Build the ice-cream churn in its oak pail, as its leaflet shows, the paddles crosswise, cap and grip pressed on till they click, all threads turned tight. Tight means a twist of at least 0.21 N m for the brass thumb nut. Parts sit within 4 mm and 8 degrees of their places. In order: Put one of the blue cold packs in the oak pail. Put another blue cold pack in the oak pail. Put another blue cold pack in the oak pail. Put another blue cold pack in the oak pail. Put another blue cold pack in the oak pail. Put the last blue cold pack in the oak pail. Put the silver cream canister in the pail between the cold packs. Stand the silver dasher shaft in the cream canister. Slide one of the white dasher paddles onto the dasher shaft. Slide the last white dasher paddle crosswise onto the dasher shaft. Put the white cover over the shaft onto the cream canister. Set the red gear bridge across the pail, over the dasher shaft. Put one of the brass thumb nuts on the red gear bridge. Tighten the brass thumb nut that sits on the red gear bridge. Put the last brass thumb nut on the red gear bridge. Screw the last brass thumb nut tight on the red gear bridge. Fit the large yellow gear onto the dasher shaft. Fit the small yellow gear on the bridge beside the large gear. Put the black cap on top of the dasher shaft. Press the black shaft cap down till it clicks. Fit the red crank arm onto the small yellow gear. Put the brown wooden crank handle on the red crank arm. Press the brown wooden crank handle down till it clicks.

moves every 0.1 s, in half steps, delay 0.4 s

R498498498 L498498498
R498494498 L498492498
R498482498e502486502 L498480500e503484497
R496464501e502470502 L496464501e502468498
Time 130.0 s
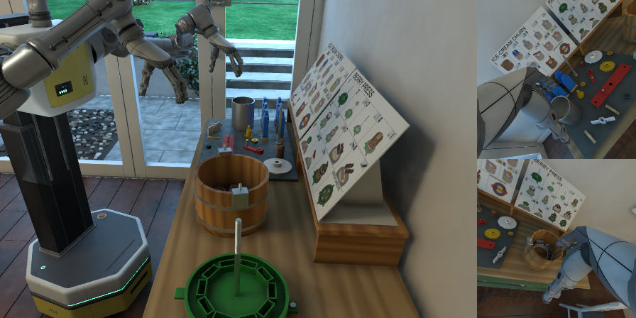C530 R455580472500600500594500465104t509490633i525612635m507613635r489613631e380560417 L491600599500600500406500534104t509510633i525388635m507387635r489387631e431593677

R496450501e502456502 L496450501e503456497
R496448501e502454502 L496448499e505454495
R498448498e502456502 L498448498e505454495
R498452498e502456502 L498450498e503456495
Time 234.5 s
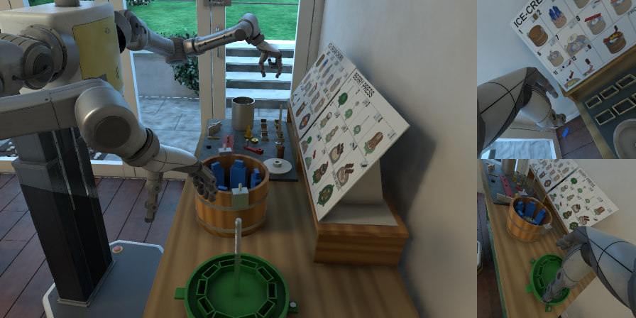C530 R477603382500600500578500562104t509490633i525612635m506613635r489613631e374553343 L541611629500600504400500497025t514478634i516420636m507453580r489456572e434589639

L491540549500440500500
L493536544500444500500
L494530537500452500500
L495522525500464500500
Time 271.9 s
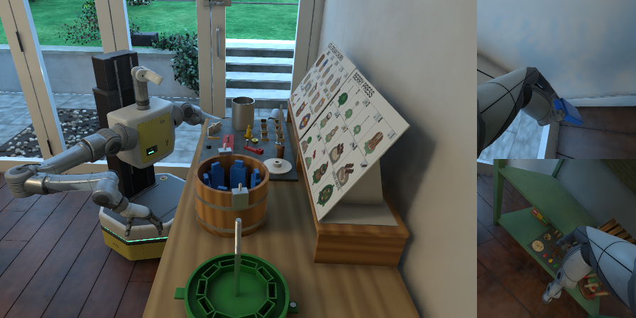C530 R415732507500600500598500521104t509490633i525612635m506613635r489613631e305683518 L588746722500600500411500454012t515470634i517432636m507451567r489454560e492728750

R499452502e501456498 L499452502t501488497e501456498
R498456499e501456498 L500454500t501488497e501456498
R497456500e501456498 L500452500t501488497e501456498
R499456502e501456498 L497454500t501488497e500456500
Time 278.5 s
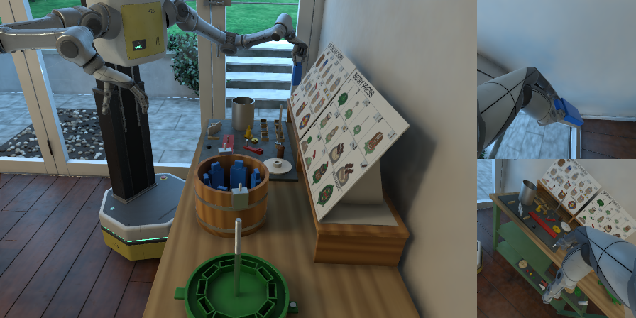C530 R415605507500600500598500521104t509490633i525612635m506613635r489613631e305555518 L588619723500600500411500454011t515469634i517432636m507451567r489454560e491600750

L497494500
hold
hold
B501498501
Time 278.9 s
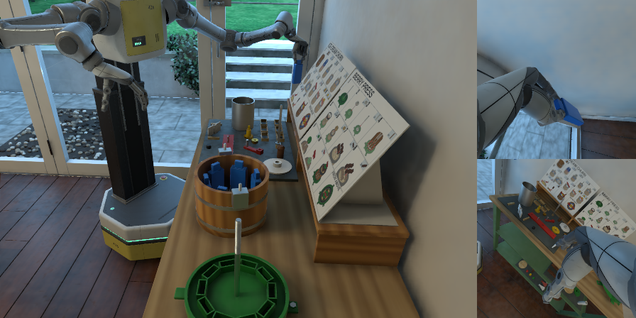C530 R415603507500600500598500521104t509490633i525612635m506613635r489613631e305553518 L588617722500600500411500454011t515469634i517432636m507451567r489454560e491598750

B503492504
B506485507
B509478510
B512472512
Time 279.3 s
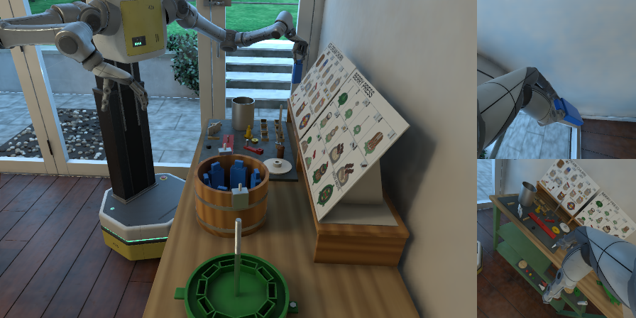C530 R415603507500600500598500521104t509490633i525612635m506613635r489613631e305553518 L588617722500600500411500454011t515469634i517432636m507451567r489454560e491598750

B514466515
B517460518
B519455521
B521450524
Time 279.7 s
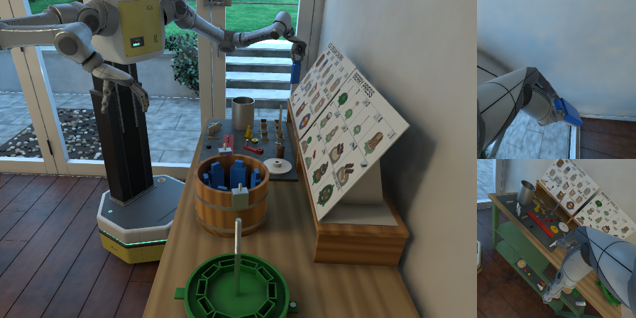C530 R417602501500600500597500523104t509490633i525612635m506613635r489613631e307553511 L585617720500600500412500452011t515469634i517432636m507451567r489454560e489598746

B523445526
B525441527
B527438528
B528436530
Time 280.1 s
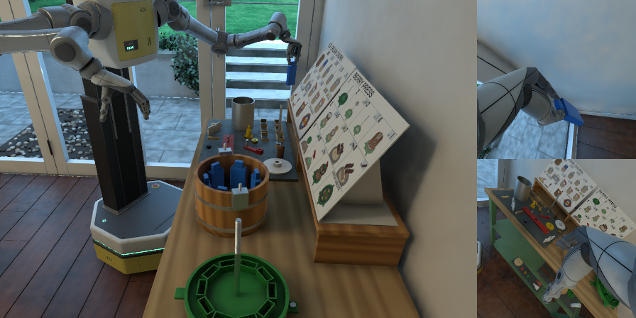C530 R422602485500600500596500528104t509490633i525612635m506613635r489613631e311553490 L577617713500600500415500447011t515469634i517432636m507451567r489454560e480598734

B529433531
B529432532
B530431532
B530431532
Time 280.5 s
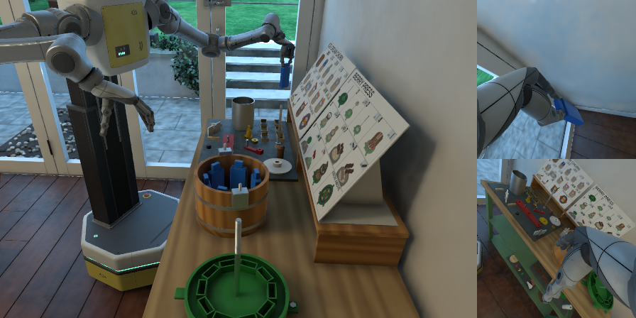C530 R430603462500600500593500536104t509490633i525612635m506613635r489613631e319553460 L567617702500600500420500440011t515469634i517432636m507451567r489454560e469598716

B530431531
B529433531
B528435530
B527437529
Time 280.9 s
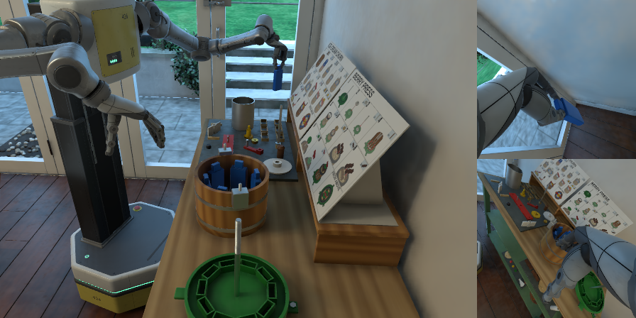C530 R443602437500600500589500545104t509490633i525612635m506613635r489613631e332552425 L556617689500600500426500433011t515469634i517432636m507451567r489454560e457598694

B525441528
B524444526
B522449524
B520454521
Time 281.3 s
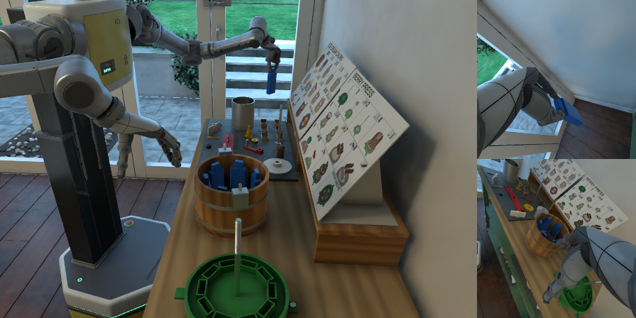C530 R457603414500600500585500552104t509490633i525612635m506613635r489613631e347552391 L547617674500600500432500427011t515469634i517432636m507451567r489454560e448598671

B517459519
B515464516
B512470514
B509477511
